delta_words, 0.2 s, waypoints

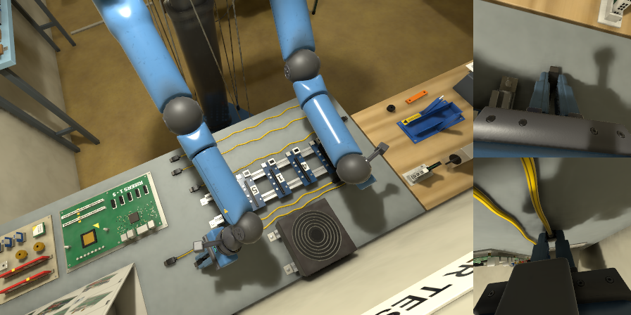R -150 754 6, -62 72 -32, 46 -1 -89, 15. L 358 756 266, 47 85 24, 46 0 -89, 15. Base. Camera 777, -6 91 40, 100 7 0

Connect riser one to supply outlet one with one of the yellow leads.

R right 1 up 23 away 5 close 15 L left 3 up 23 near 1 close 14
